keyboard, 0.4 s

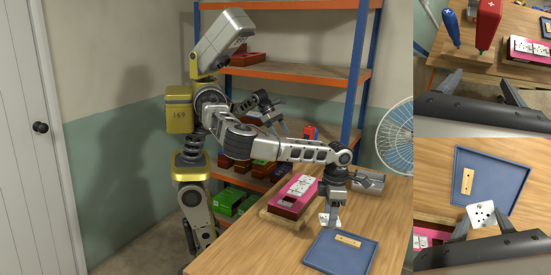R 370 600 885, 0 100 -1, -15 -1 -99, 55. L 343 552 1466, 48 79 -39, -62 0 -78, 86. Base. Camera 715, 0 36 93, 100 1 0

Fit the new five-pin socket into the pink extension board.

R> a30 r6 w83 q27 x10
